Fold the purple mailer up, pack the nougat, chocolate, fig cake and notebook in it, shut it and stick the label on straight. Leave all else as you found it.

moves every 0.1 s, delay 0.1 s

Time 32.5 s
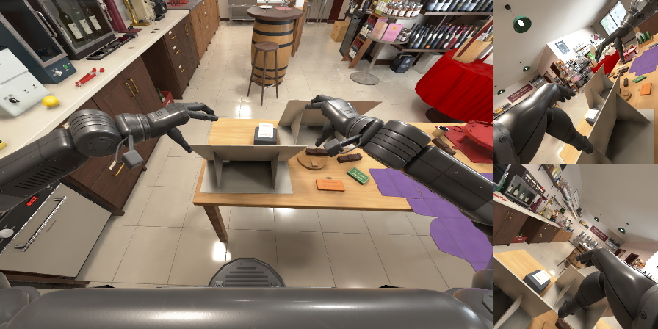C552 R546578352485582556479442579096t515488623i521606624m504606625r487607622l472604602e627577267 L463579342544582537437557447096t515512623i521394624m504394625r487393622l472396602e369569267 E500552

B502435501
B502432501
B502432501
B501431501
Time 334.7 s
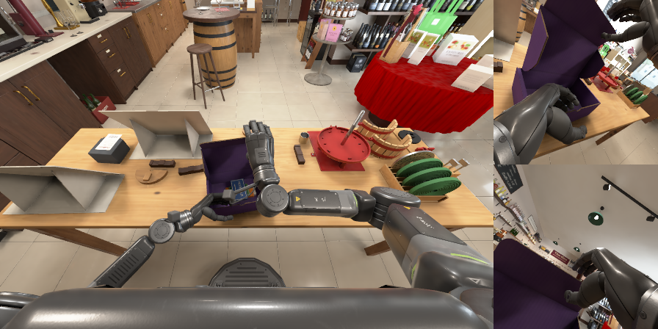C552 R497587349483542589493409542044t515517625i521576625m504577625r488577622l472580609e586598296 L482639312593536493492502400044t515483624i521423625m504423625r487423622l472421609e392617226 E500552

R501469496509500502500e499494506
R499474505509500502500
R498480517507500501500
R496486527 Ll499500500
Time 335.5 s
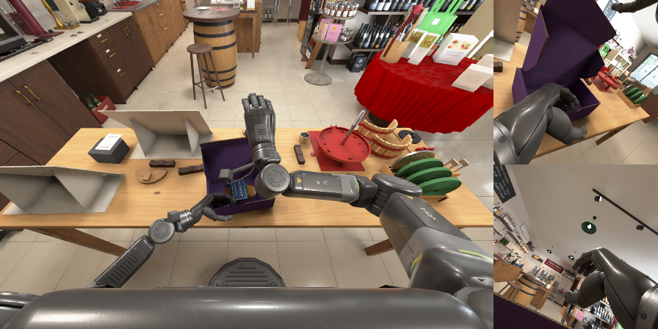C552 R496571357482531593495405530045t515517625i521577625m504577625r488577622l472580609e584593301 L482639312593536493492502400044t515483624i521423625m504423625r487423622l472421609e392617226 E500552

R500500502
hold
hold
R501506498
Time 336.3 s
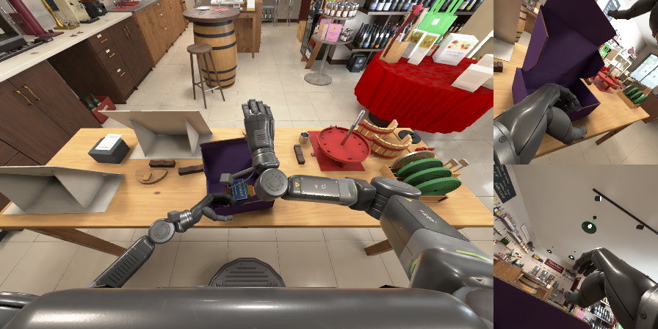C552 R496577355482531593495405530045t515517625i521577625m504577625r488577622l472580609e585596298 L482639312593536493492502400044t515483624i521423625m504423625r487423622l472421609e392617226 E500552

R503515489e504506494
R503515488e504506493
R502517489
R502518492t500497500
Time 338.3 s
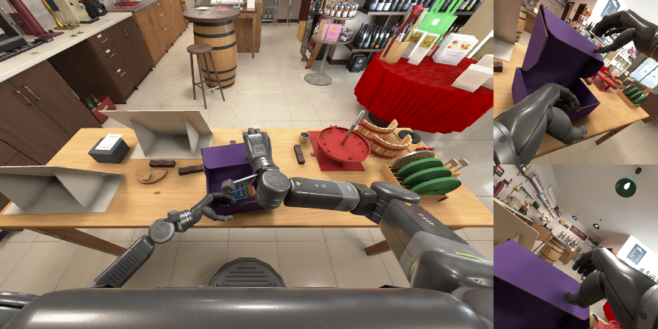C552 R497602352487574566487433573046t515515625i521577625m504577625r488577622l472580609e585598297 L482639312593536493492502400044t515483624i521423625m504423625r487423622l472421609e392617226 E500552

R498504509479500496500
R497505506479500496500t500498500
R496507502479499496500t500499500
R495508499480499496500t501500500
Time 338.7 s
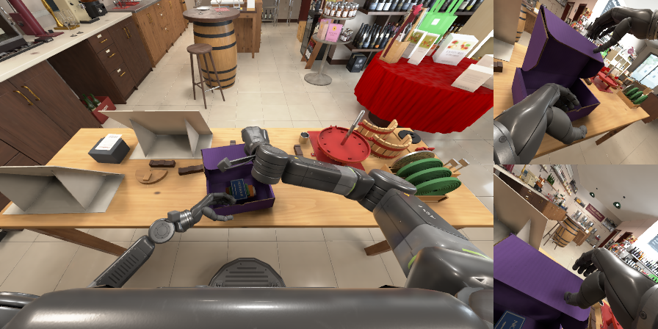C552 R496604353492592539483461590047t514514625i521577625m504577625r488577622l472580609e580592304 L482639312593536493492502400044t515483624i521423625m504423625r487423622l472421609e392617226 E500552

R495509496481500497500e487492510 Ll499501500
R497511492486500498500t501501500
R500512489492500498500t501505500i500498500m500499500
R502514486497500499500t502510499i500495500m500497500
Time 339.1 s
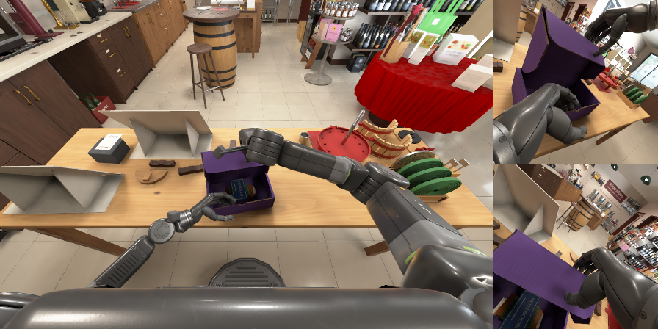C552 R495608349496598519481480596046t514515624i521577625m504577625r488577622l472580609e577590306 L482639312593536493492502400044t515483624i521423625m504423625r487423622l472421609e392617226 E500552

R502515484t502514498i500493499m500496499r500497500l500495501
R503513487t502511498i500495499m500497499r500494500l500494500 Ll499500500
R502511491t501507499m500497499r500493500l500493500
Rt501503500i500498500m500498500r500499500
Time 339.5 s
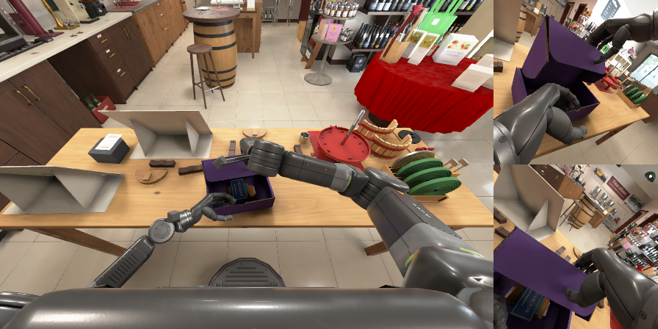C552 R496612344496598519481480596038t515521624i521574625m504575624r488574622l472574609e578592304 L482639312593536493492502400044t515483624i521423625m504423625r487423622l472421609e392617226 E500552

R501505499t500501500r500499500
Rt500501500i500500501m500500501
Rt501500500 Ll499500500
hold
Rt500499500 L501502500
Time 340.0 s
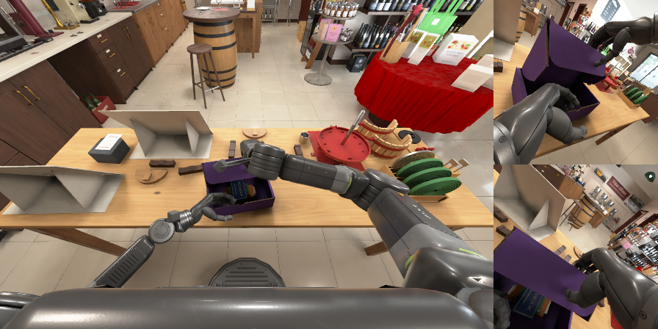C552 R496613343496598519481481596040t515519624i521574626m504574625r488573622l472572609e578593304 L482639312593536493492502400044t515483624i521423625m504423625r487423622l472421609e392617226 E500552

L499498500497499496500
L497493500497499494500
Ri500501500 L496486499497500491500
L492482496497502489500
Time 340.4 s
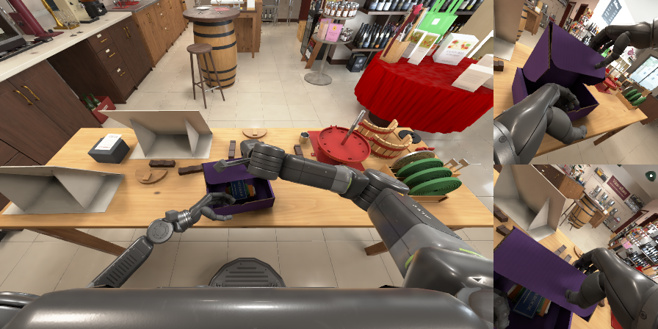C552 R496613343496598519481481596041t514518624i521574626m504574625r488573622l472572609e578593303 L481636311595531493492500400044t515483624i521423625m504423625r487423622l471421609e392616225 E500552

L487481492498504489500l500499500
L480485488499504493500l501499500
L471489483500504498500l501500500
R501502500 L465491481501504502500
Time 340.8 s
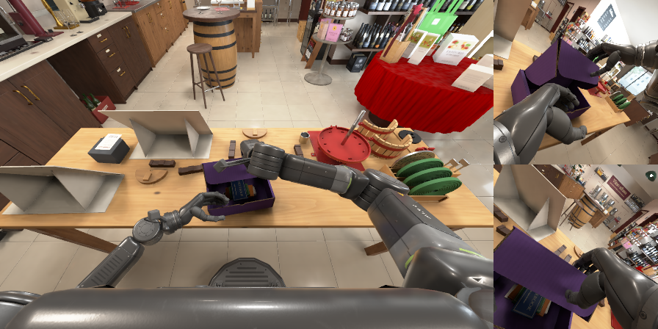C552 R496613343496598519481481596041t514518624i521575626m504574625r488573622l472572609e578593303 L473630306597522488487500401044t515483624i521423625m504423625r487423622l472420609e389613219 E500552

R500503499 L464492481501504504500
R501507496 L467491484501504508500
R501512492 L470490488502505514500
R502517488 L473488492504505518500
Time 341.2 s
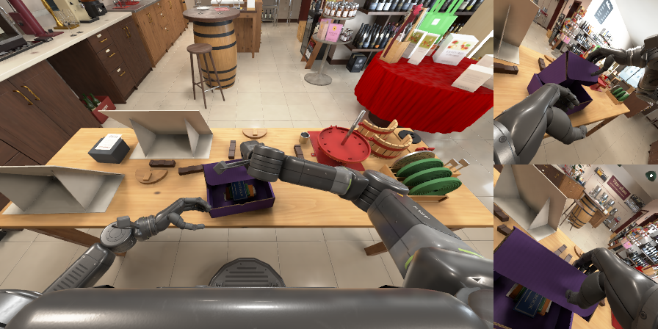C552 R496615341496598519481481596042t513518624i521575626m504574625r488573622l472572609e579594303 L459627299593533483482500402044t515483624i521423625m504423625r487423622l472421609e380601213 E500552

R503519487t502500501 L475488495504505520500
R504520487503501501500m500501500 L479489496503504517500
R504520486506501502500e508511487 L485492497502504513500
R504521486510501502500t502502500 L492495498502502508500
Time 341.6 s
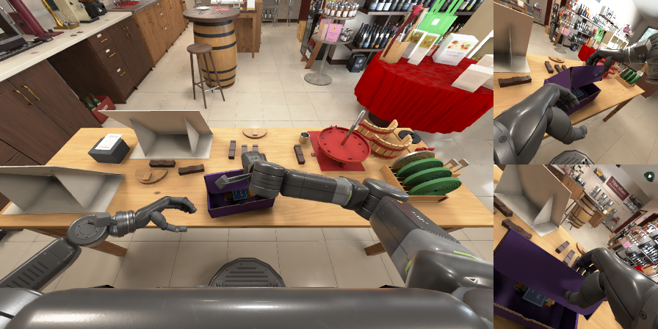C552 R497622336496597522482478596045t513515625i521575626m504575625r488573622l472572609e581599298 L449624297581555480476500403044t515483624i521423625m504423625r487423622l472421609e370586215 E500552

R504521486515500503500 L497497499
R503522487518500504500
R503523488520500504500
R502519490517500504500
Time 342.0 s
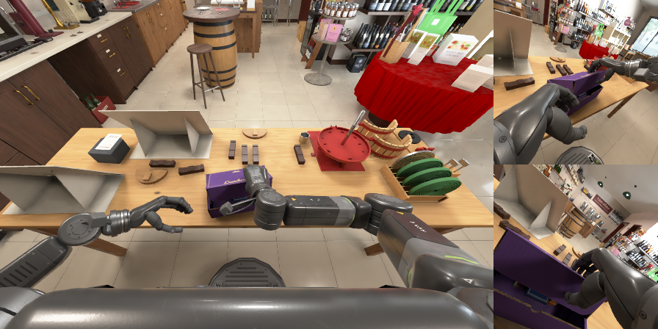C552 R498630331492590543484456589046t513514625i521575626m504575625r488573622l472572609e585605290 L448623297579558480476500403044t515483624i521423625m504423625r487423622l472421609e369584215 E500552

R501513494511500503500
R501507498506500502500
hold
hold
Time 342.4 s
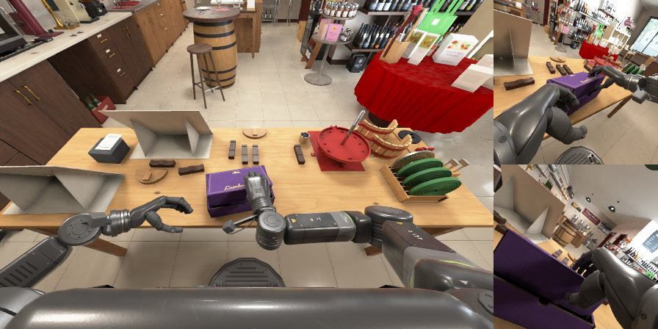C552 R498633330490585552485447583047t513514624i521576626m504576625r488573622l472572609e586608286 L448623297579558480476500403044t515483624i521423625m504423625r487423622l472421609e369585215 E500552

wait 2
R501500498496500500500t501503500e500497504
R502499494492500499500t500501500r500499500
R503500490487500498500t500499500i500501500m500500499r500500499l500501500
R503501488484500497500m500501500r500501500l500502500
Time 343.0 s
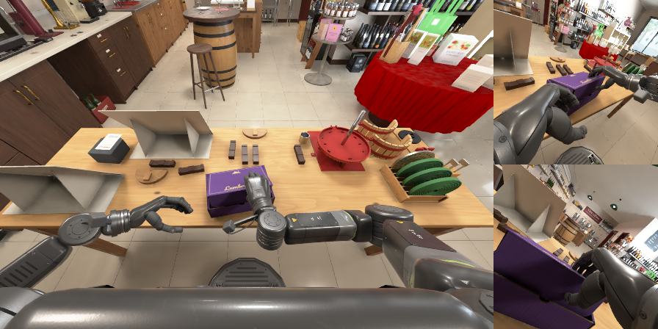C552 R498633328491588546484453587049t513513625i521577626m504577626r488574622l472572609e586607287 L448623297579558480476500403044t515483624i521423625m504423625r487423622l472421609e369585214 E500552

R503505488482500497500t500498500i500501500m500501500r500502500l500503500
R503508490483500497500t500497500i500502500m500502500r500503500l500503500
R503512491486500497500t500494500i500506500m500505500r500507500l500507500
R502514492491500498500t501497500i500507500m500504500r500509500l500512500e500500500
